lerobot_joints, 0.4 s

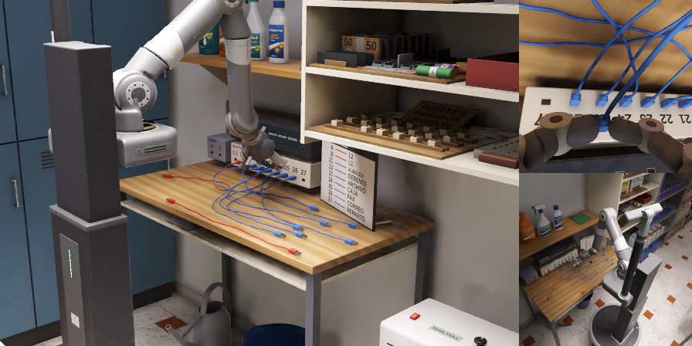R joints 13 43 7 132 -16 -44 -72, 612 29 914, 67 25 -70, -25 96 11, 7, tips 0 -18 158, 30 94 176, 0 13 161, -30 94 176. Torso joints 851. Camera -932 -1673 1544, 63 72 -27, 75 -66 0
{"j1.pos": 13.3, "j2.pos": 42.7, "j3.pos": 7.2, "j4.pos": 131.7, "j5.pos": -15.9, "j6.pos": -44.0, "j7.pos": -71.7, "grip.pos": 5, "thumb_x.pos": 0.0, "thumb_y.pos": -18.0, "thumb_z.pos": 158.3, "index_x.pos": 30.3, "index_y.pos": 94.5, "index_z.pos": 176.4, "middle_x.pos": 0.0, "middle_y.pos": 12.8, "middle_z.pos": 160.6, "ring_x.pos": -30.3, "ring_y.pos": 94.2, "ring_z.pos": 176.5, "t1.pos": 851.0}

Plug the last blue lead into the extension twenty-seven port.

{"j1.pos": 15.2, "j2.pos": 50.1, "j3.pos": 4.5, "j4.pos": 123.6, "j5.pos": -14.3, "j6.pos": -44.7, "j7.pos": -69.9, "grip.pos": 0, "thumb_x.pos": 0.0, "thumb_y.pos": -11.0, "thumb_z.pos": 154.2, "index_x.pos": 30.3, "index_y.pos": 94.3, "index_z.pos": 176.5, "middle_x.pos": 0.0, "middle_y.pos": 3.6, "middle_z.pos": 155.5, "ring_x.pos": -30.3, "ring_y.pos": 94.1, "ring_z.pos": 176.7, "t1.pos": 851.0}
